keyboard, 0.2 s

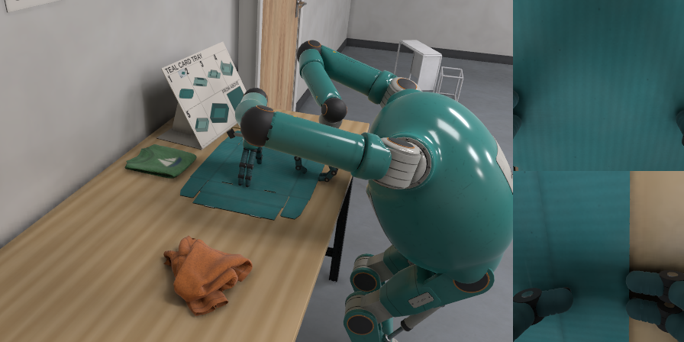R 199 742 1317, -18 98 7, 93 20 -30, 39, tips 0 -28 130, 12 28 131, -12 28 131. L 10 732 1322, -1 100 0, 31 0 95, 126, tips 0 75 145, 12 -74 146, -12 -74 146. Base. Camera 1548, 2 48 87, 100 -3 0

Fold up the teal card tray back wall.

R> a1 r2 x15 index 0 -1 0 middle 0 -1 -1 L> x9
